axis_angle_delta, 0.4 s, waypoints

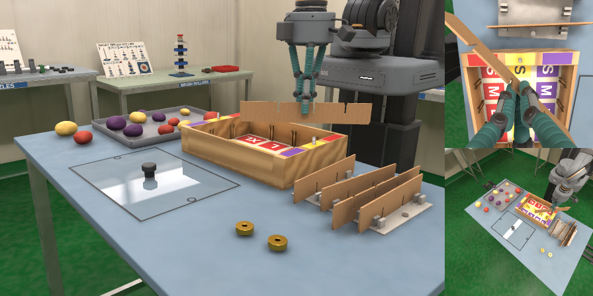R 410 114 149, 1 1 -100, 71 70 1, 7. Base. Camera 1079 649 336, -60 -74 -32, -77 63 0

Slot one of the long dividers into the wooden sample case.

position: -2.0 -8.5 -1.1; rotation: 0.00 0.01 -1.00 28.3; gripper: 0.0
base: 0.0 0.0 0.0
